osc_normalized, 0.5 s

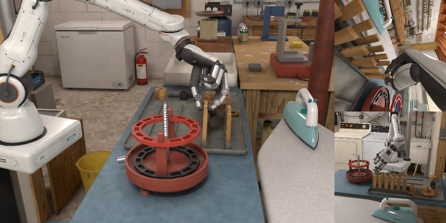R 690 147 151, 11 -60 -79, 99 17 0, 7, tips 21 51 177, 34 78 178, 8 80 178, -14 59 81, -31 59 73. Base. Camera 941 -816 538, -34 86 -38, 93 36 -2

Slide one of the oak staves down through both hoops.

[-0.006, -0.027, 0.455, -0.002, -0.003, -0.025, 1.00, 0.000, 0.000, 0.000, 0.000, 0.000, 0.000, 0.000, 0.000, 0.000, 0.002, 0.009, -0.005, 0.000, 0.000, 0.000, 0.000, 0.000, 0.000]
